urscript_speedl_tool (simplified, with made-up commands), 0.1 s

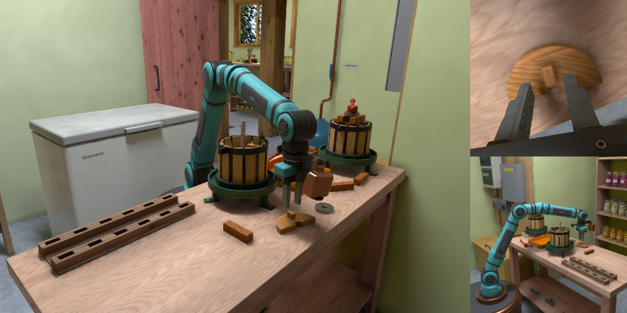R 166 428 860, 0 100 0, 85 0 53, 32. Base. Camera 500, 0 32 95, 100 0 0

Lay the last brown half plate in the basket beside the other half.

speedl(in_tool([0.001, 0.001, 0.052, 0.00, 0.00, 0.00]), a=5)
rq_move(180)
set_base([0.000, 0.000, 0.00])
